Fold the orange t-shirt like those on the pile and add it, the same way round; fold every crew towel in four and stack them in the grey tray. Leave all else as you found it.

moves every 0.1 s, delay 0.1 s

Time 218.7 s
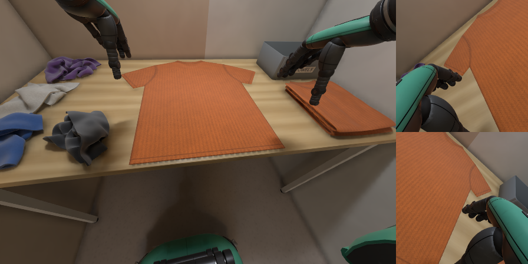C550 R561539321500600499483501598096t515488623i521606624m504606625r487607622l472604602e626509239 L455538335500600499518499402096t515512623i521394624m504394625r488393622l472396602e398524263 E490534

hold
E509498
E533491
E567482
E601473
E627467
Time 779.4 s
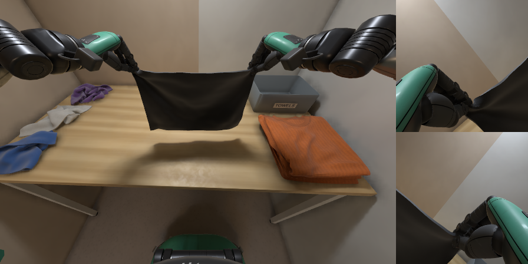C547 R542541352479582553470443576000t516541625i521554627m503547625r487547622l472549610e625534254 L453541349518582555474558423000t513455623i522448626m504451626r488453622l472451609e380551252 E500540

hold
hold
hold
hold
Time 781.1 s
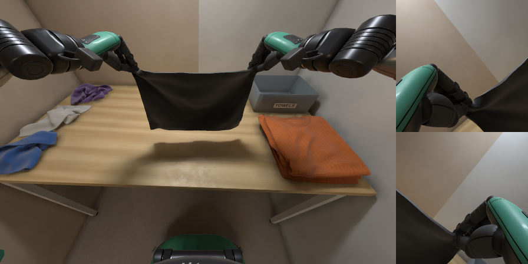C547 R542541352479582553470443576000t516541625i521554627m503547625r487547622l472549610e625534254 L453541349518582555474558423000t513455623i522448626m504451626r488453622l472451609e380551252 E500540

R500504498 L500504498
R501506498 L500506497
R501509497 L499509497
R501511496 L499511496
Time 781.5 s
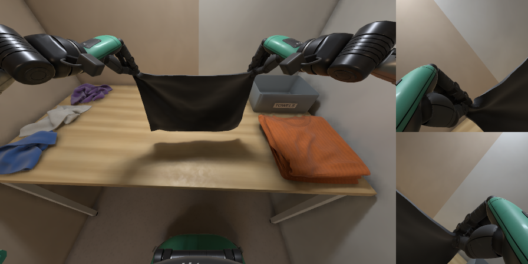C547 R542543351479582553470443576000t516541625i521554627m503547625r487547622l472549610e625534254 L453543349518582555474558423000t513455623i522448626m504451626r488453622l472451609e379551251 E500540

R501513496 L499512496
R501514497 L499514497
R501516497 L499515498
R501516498 L499517498e497496492
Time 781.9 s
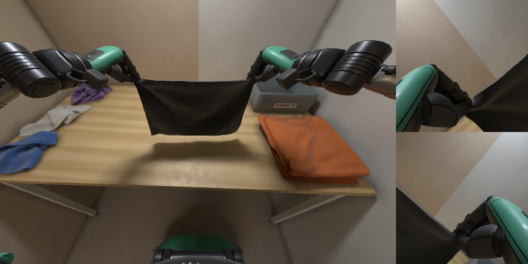C547 R543548350479582554470443576000t516541625i521554627m503547625r487547622l472549610e626535252 L453548347518582555474558423000t513455623i522448626m504451626r488453622l472451609e378551248 E500540

R501516499 L499516499
R500516500 L500516500
R500515505499500500500e499500503 L500515504499500500500
R500512511498500500500 L500513510498500500500
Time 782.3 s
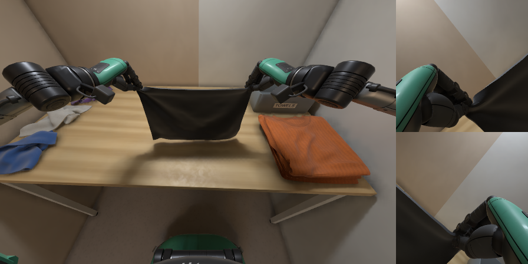C547 R543556349479582553470443576000t516541625i521554627m503547625r487547622l472549610e626537250 L452555347518582554474557422000t513455623i522448626m504451626r488453622l472451609e377550245 E500540

R500510518498500499500 L499510518498499501500
R499510522 L499510523498499501500
R500510523498500499500 L499510523498500501500
R500510521 L499510521
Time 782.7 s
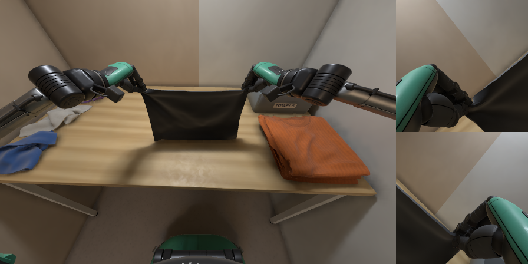C547 R543560356480583551469445578000t516541625i521554627m503547625r487547622l472549610e624538255 L452559353517583553474555421000t513455623i522448626m504451626r488453622l472451609e380555250 E500540

R500510520499500499500 L500510520499500501500
R499510518499500499500 L500511519498499501500
R500510519498500500500 L500510519
R500511519498500500500 L499511518499500500500
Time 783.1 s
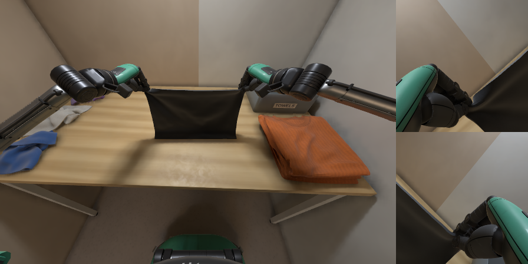C547 R543565365481585549468447579000t516541625i521554627m503547625r487547622l472549610e621539262 L452565363516585550473552419000t513455623i522448626m504451626r488453622l472451609e384559256 E500540

R500511519 L499511518499500500500
R499511518499500499500 L499512518498500501500
R500512518 L500511518
R500512518499500499500 L500511518499499500500
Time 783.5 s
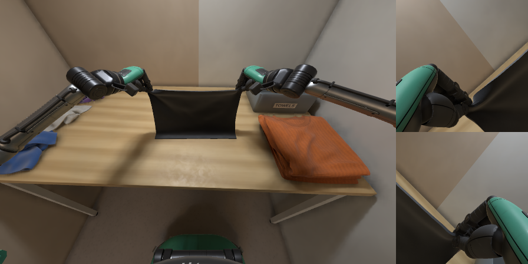C547 R542570373481586547468450580000t516541625i521554627m503547625r487547622l472549610e617541267 L452570370516586548472550418000t513455623i522448626m504451626r488453622l472451609e388562261 E500540

R500512517499500499500e491500513 L499512518499499500500
R499511517499501500500 L499512518
R500512518499501500500 L499513517499500501500
R500513518499500500500 L499512517
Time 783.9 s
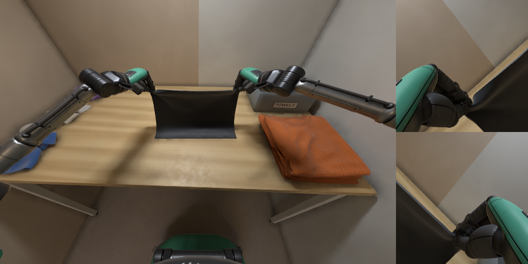C547 R542574380482587545468451581000t516541625i521554627m503547625r487547622l472549610e614541272 L452574378516587546473549417000t513455623i522448626m504451626r488453622l472451609e392564265 E500540

R500513517499500499500 L500512517499500501500
R500512517 L500513517
R500512517 L500513517499499500500
R499512517500500500500 L499512517
